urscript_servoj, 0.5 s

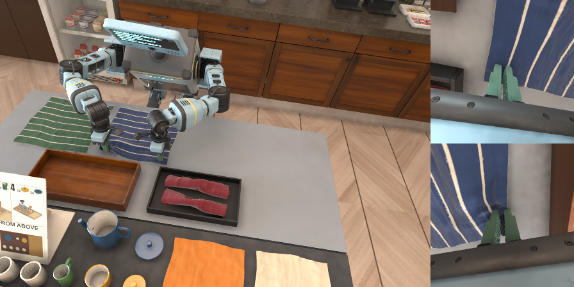R joints 147 19 -99 69 -75 91 -41, 654 -116 16, 0 0 -100, 100 1 0, 9. L joints 144 19 -95 67 101 -94 -41, 657 123 16, -1 1 -100, -100 -1 1, 5. Torso joints 161. Base. Camera 1462 382 1010, -68 -3 -73, -13 99 9
servoj([2.5586, 0.3240, -1.7358, 1.1987, -1.3134, 1.5823, -0.7233]) # right
rq_move(233) # right
servoj([2.5099, 0.3259, -1.6534, 1.1693, 1.7628, -1.6476, -0.7203]) # left
rq_move(242) # left
set_torso([0.161])
set_base([0.000, 0.000, 0.0000])

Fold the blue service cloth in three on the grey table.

servoj([2.5708, 0.3282, -1.7318, 1.2113, -1.3070, 1.5975, -0.7134]) # right
rq_move(170) # right
servoj([2.5197, 0.3340, -1.6452, 1.1922, 1.7677, -1.6585, -0.7041]) # left
rq_move(172) # left
